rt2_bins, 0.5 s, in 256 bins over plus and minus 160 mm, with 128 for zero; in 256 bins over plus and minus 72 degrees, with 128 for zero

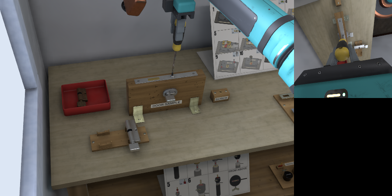R 653 -285 297, 1 0 -100, -72 69 -1, 32. Base. Camera 307 473 800, 37 -64 -68, -86 -52 2

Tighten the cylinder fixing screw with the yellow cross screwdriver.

0 128 129 129 127 128 79 204 128 128 128
